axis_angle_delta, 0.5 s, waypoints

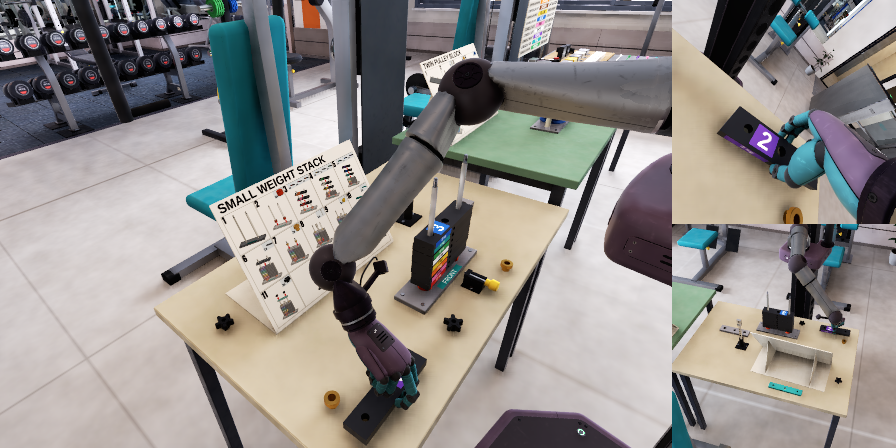R 309 386 34, -5 11 -99, -99 -17 3, 40, tips 15 19 125, 25 74 126, 6 74 125, -10 40 58, -21 40 53. Base. Camera 46 680 640, 66 -51 -56, -64 -77 -5

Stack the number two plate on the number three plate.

position: 0.0 0.0 2.0; rotation: 0.27 0.91 -0.31 0.1; gripper: 2.5; thumb: 0.4 4.0 -1.6; index: -0.3 -2.2 -0.6; middle: -0.1 -2.1 -0.8; ring: 0.0 0.1 -0.2; little: 0.0 0.1 -0.1
base: 0.0 0.0 0.0
